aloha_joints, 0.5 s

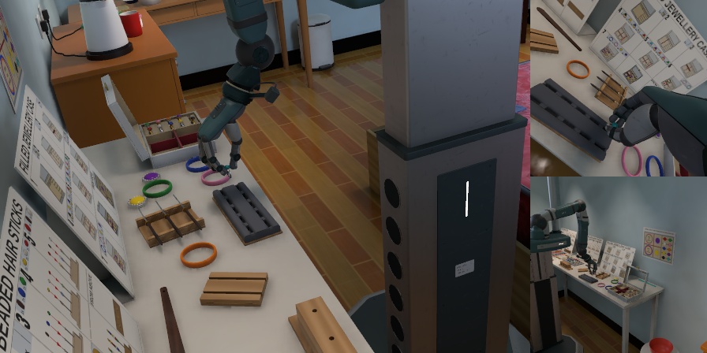R joints -91 68 118 -39 0, 39 429 87, 0 -7 -100, -2 100 -7, 8, tips 15 36 124, 24 59 125, 7 58 125. Torso joints 881. Base. Camera -1004 615 615, 86 -21 -47, -31 -94 -14
[-1.584, 1.179, 2.062, -0.674, -0.003, 0.08, 0.015, 0.036, 0.124, 0.024, 0.059, 0.125, 0.007, 0.058, 0.125, 0.881, 0.000, 0.000, 0.000]

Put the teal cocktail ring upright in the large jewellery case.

[-1.581, 1.179, 2.062, -0.674, -0.004, 0.05, 0.015, 0.037, 0.123, 0.024, 0.058, 0.125, 0.007, 0.057, 0.124, 0.881, 0.062, 0.000, -0.001]
